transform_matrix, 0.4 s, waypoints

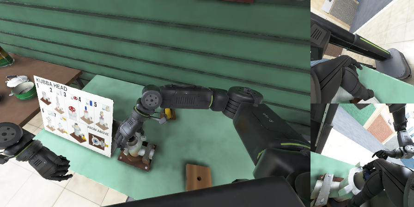R 327 54 157, -4 8 -100, -53 84 9, 81, tips 13 -10 103, 17 89 104, 3 90 105, -11 90 102, -24 89 85. L 267 296 134, 17 -28 -95, 85 53 -1, 41, tips 12 -3 104, 13 -75 105, 5 -37 62, -8 -34 55, -18 -33 50. Base. Head -8 52. Camera 128 -8 629, 61 -9 -79, -14 -99 0
right matrix: -0.846 -0.532 -0.040 0.327 -0.533 0.842 0.080 0.054 -0.009 0.089 -0.996 0.157; gripper: 0.081; thumb: 0.013 -0.010 0.103; index: 0.017 0.089 0.104; middle: 0.003 0.090 0.105; ring: -0.011 0.090 0.102; little: -0.024 0.089 0.085
left matrix: -0.507 0.845 0.169 0.267 0.799 0.534 -0.277 0.296 -0.324 -0.005 -0.946 0.134; gripper: 0.041; thumb: 0.012 -0.003 0.104; index: 0.013 -0.075 0.105; middle: 0.005 -0.037 0.062; ring: -0.008 -0.034 0.055; little: -0.018 -0.033 0.050
base: 0.000 0.000 0.000
head: -0.143 0.902

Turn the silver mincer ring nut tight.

right matrix: -0.847 -0.495 -0.195 0.327 -0.532 0.785 0.318 0.049 -0.004 0.373 -0.928 0.182; little: -0.023 0.086 0.087
left matrix: -0.507 0.845 0.169 0.267 0.799 0.534 -0.275 0.296 -0.323 -0.004 -0.946 0.134; thumb: 0.013 -0.003 0.104
